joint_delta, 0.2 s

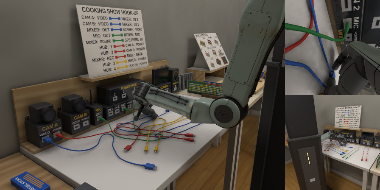R joints 58 5 91 -50 -66 6, 198 -526 6, -67 -25 -70, 32 -95 3, 11, tips 22 35 129, 23 77 131, 8 52 90, -13 49 79. Torso joints 681. Base. Camera 624 500 426, -33 -90 -27, -94 35 -1

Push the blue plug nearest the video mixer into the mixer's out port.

R500499501500499500495t500502500i501494500m500500500r500500500 B500500500
